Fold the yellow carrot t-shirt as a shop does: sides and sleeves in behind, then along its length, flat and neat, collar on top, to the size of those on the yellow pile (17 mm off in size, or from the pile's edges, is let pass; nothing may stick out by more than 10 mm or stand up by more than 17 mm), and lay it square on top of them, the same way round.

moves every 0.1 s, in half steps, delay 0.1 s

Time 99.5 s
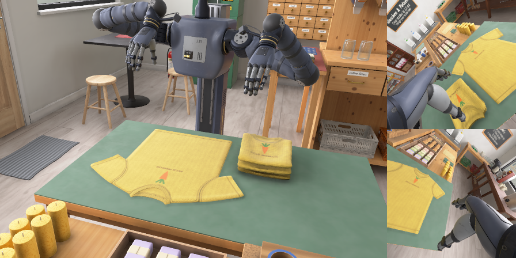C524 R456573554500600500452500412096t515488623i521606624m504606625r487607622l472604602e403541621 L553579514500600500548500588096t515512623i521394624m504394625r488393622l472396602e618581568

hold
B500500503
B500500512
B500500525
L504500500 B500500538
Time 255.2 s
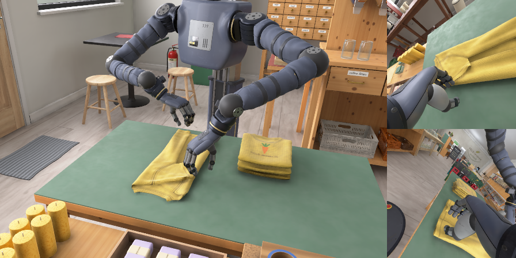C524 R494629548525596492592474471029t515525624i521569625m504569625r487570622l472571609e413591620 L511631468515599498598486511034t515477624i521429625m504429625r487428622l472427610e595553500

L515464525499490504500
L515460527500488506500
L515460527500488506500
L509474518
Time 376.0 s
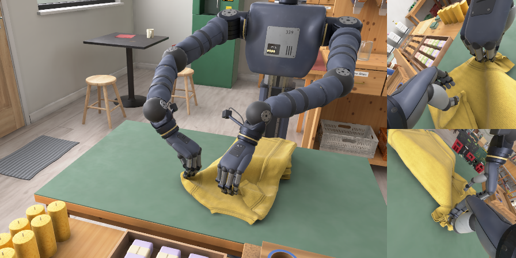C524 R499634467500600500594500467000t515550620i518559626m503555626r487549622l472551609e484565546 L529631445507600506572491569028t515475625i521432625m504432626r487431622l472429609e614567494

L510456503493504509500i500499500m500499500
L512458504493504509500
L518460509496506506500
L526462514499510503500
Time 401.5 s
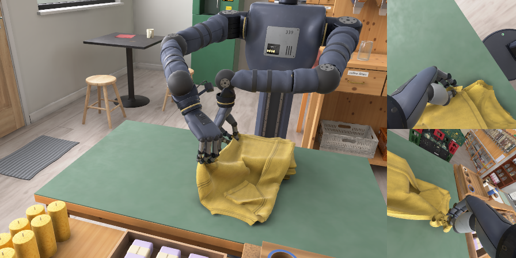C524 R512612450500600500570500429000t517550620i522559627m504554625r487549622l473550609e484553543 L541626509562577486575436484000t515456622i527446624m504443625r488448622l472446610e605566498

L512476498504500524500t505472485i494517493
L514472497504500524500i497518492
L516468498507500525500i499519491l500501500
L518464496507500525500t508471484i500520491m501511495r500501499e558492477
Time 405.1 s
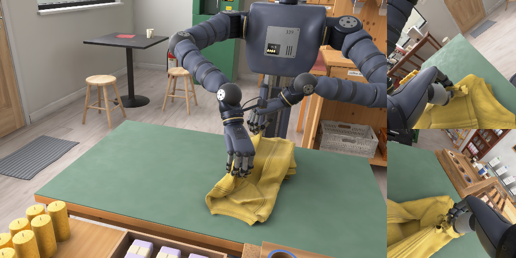C524 R537622448500600503527503404000t517550620i522559627m504554625r487549622l473550609e491550536 L560615505489599502597511478000t509455622i517444625m503442626r487449622l472448610e667577495

R521526493505518502500 L513514495502500512500
R520526491505518502500 L511514496505500513500
R518526491505518502500 L511514496504500511500
R511518494503512501500 L508510497503500508500
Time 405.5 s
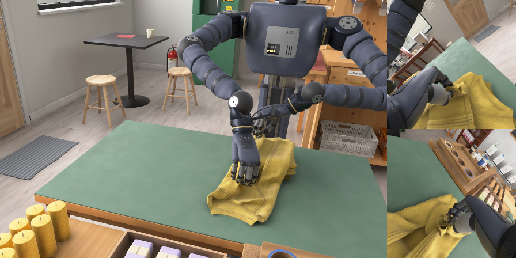C524 R542628446499600508512508401000t517550620i522559627m504554625r487549622l473550609e498553532 L563618504478598505595522479000t509455622i517444625m503442626r487449622l472448610e674579499

L504504499t510471485
hold
hold
R500498500
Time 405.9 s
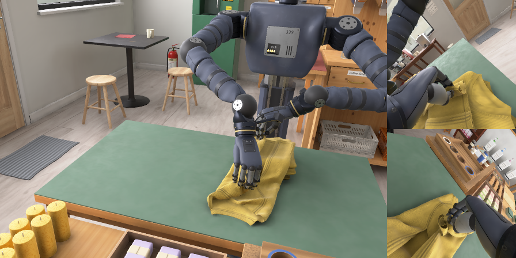C524 R543630446499600508508509401000t517550620i522559627m504554625r487549622l473550609e501554531 L564619503476597505595524479000t509455622i517444625m503442626r487449622l472448610e676580500

L500500500
R502498499
L498500501
hold
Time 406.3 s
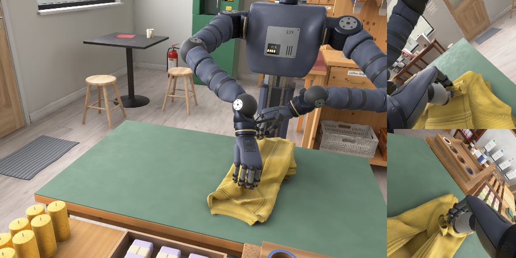C524 R543630446499600508508508401000t517550620i522559627m504554625r487549622l473550609e501554531 L563619503476597505595524479000t509455622i517444625m503442626r487449622l472448610e676580500

hold
hold
R496496501 L491488503498500494500
R491494505 L481478507495500487500
R487494507 L476478511497500484500
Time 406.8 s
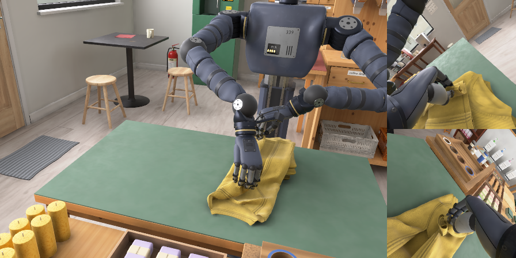C524 R543630446499600508508508401000t517550620i522559627m504554625r487549622l473550609e500554531 L563619503477597505595524479000t509455622i517444625m503442626r487449622l472448610e675579499

R489496506 L476482511497500484500
R491496503 L477486508497500486500
R492496503 L477490508497500486500
R493498505 L476498511498500488500
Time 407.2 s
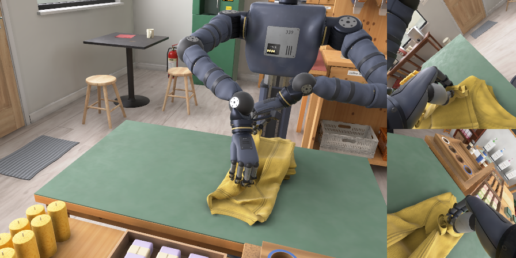C524 R541629447499600508508508401000t517550620i522559627m504554625r487549622l473550609e498553532 L559615505488599502597512479000t509455622i517444625m503442626r487449622l472448610e665577494

R493500505 L472502512497500492500
R493500505e494492502 L472506512498500494500
R495500504 L474506509498500494500
R495500504 L479506507498500494500
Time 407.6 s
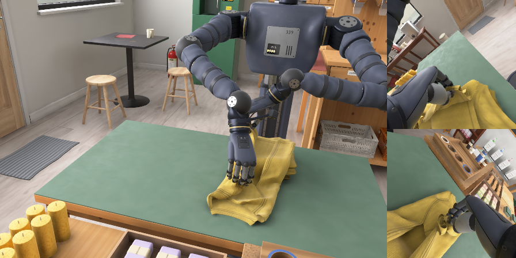C524 R539628448499600508508508401000t517550620i522559627m504554625r487549622l473550609e497552533 L553615508497600501598504479000t509455622i517444625m503442626r487449622l472448610e656577492

L485506505499500496500
L497506503501500502500
R502502499 L510504499501500508500
R506504498 L523502492502500512500
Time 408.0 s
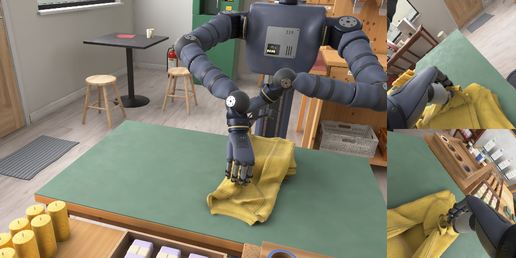C524 R538628448499600508508508401000t517550620i522559627m504554625r487549622l473550609e496552533 L550616509499600500598501479000t509455622i517444625m503442626r487449622l472448610e652578492

R508506497 L526500491503500514500
R505508496 L528502490503500514500e548500510
R505508496 L526502491502500512500
R506508498 L524506489505500513500
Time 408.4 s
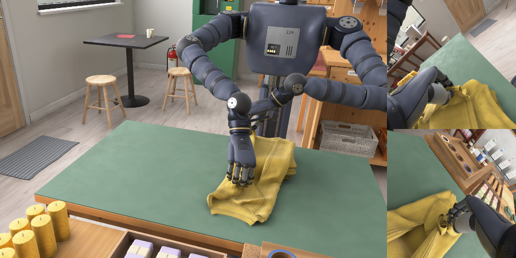C524 R539629448499600508508508401000t517550620i522559627m504554625r487549622l473550609e497553532 L554617507490600502597510479000t509455622i517444625m503442626r487449622l472448610e661579494

R506508498 L521508493506500517500
R505506496 L521512493504500518500
R505506496 L521514493504500518500
R505508496 L519516493504500518500
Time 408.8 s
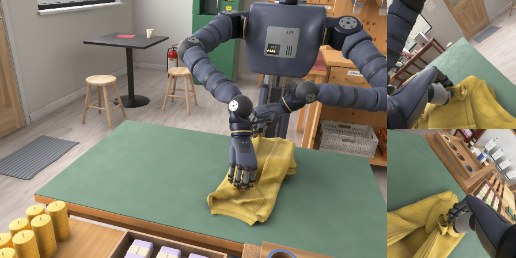C524 R541631447499600508508508401000t517550620i522559627m504554625r487549622l473550609e499554532 L559618505478597505595523479000t509455622i517444625m503442626r487449622l472448610e671580498

R503508497 L516516492504500518500
R502504499 L511512494
L504504499501500504500
hold
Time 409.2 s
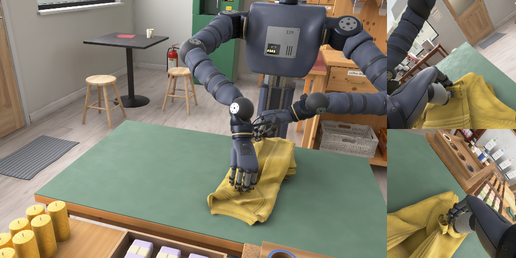C524 R541633446499600508508508401000t517550620i522559627m504554625r487549622l473550609e500555531 L562621504467594507592533480000t509455622i517444625m503442626r487449622l472448610e678582502

R500500500
hold
R504500499 L506500498
R505502496 L511498496499500503500
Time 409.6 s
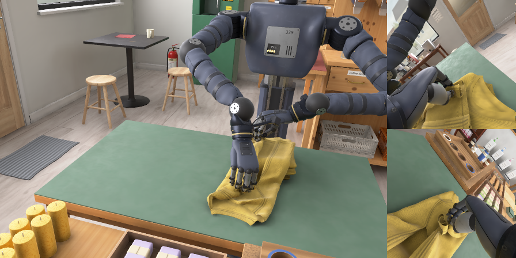C524 R541633446499600508508508401000t517550620i522559627m504554625r487549622l473550609e500555531 L562621504467594507592534480000t509455622i517444625m503442626r487449622l472448610e678582502

R507504495 L515498495499500504500
R509504495 L515498495502500506500
R507502495 L514500493
R506502498 L513506493
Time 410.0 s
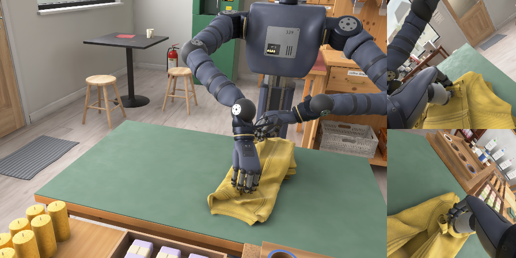C524 R543633445499600508508508401000t517550620i522559627m504554625r487549622l473550609e502556530 L564621503464593508591537480000t509455622i517444625m503442626r487449622l472448610e681581504

R506504498 L511508496
R504504499 L509508497
R501502497t502520489i497477491m501491496l499501500 L508506497499500498500t510474487i503519492m502511495
R501500497t500508496i498486494m500496497r500504500l499505500 L506502498498500494500t508487495i503512496m502507497r500498500l500497500
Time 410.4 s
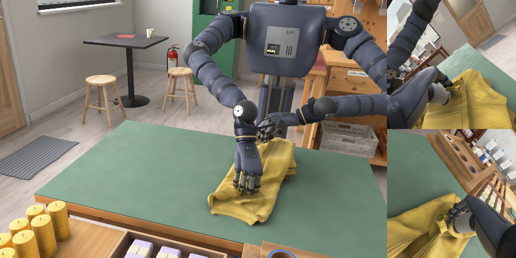C524 R544634445499600508508508401000t517550620i522559627m504554625r487549622l473550609e503556530 L567622502464593508591537480000t509455622i517444625m503442626r487449622l472448610e683581505

Rt499490503i498498498m500504499r500511500l499509500 L504500501499500490500t505504501i501500499m501501499r500493500l501494500
R499498498t498484504i498502499m500506500r500509500l500511500 L504498501498500488500t503511502i498496500m500499499r500492499l500493500
R499498496t498480504i498503498m500508500r500508499 L502498499498500488500t504514502i499493500m500496499r500492499l500493500
Rt499485502i500505499m500507500r500507500l500507500 L501498497496500489500t503512502i499493500r500495500l500494500
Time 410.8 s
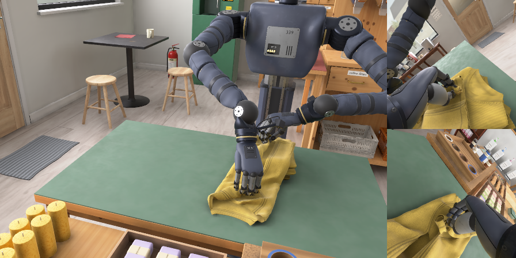C524 R544634444499600508508508401000t516545622i522559626m504556625r487555622l472556609e504557530 L568623502468595507592532480000t512458623i521444625m504442626r487444622l473443610e683580504

R499498498i500506500m500506500r500508500l500507500 L502498499496500489500t500507500i500494500m500495500r500495500l500493500
R499496498m500504500l500506500 L504496499498500488500i500497500
R499494498i500504501m500503501r500504500l501505500 L506498498497498486500t499503500r500497500
R499490498m500502500 L510498499497496484500t500501500
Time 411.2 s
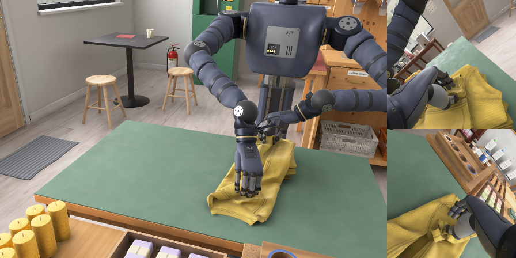C524 R544634444499600508508508401022t514528625i521565625m504565625r487565622l472567609e504556530 L569622501477597505595524479019t515470624i521436625m504437625r487437621l472435610e681578501

R499486498t500498500i500502500m500502500r500502500l500502500 L514496497496496482500l500499500
R497480499 L519496493496496482500
R498478501t500498500i500502500m500502500r500502500l500502500 L521496493498496482500i500499500m500499500
R498478501 L523498494498496482500
